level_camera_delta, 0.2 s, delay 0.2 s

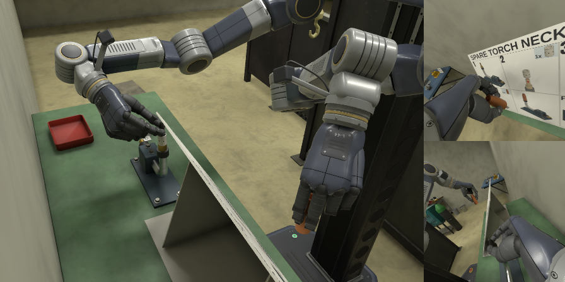R -95 423 640, 85 53 8, 9 0 -100, 3, tips 15 34 124, 16 59 125, 6 45 63, -10 42 56, -22 42 51. L 158 400 391, 0 100 0, 40 0 92, 17, tips 16 -30 124, 24 -62 126, 6 -61 126, -10 -43 56, -22 -42 51. Base. Camera 607, 2 58 82, 100 -4 0

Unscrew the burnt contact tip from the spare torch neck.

R500499501499513525511t500492500i499508500m500499504r500499503l500499503 L500500500500500500485t501485496i498510497m500506497r500500500l500500500 B500500500
